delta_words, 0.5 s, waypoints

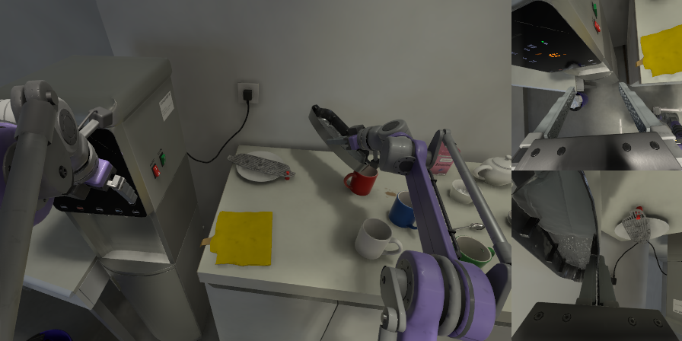R 261 475 733, -42 53 74, -84 7 -53, 2. L -289 349 355, -18 86 47, 96 25 -10, 80. Camera 854, 0 64 77, 100 0 0

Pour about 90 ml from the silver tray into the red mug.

R right 22 down 7 away 30 cw 2 close 2 L right 0
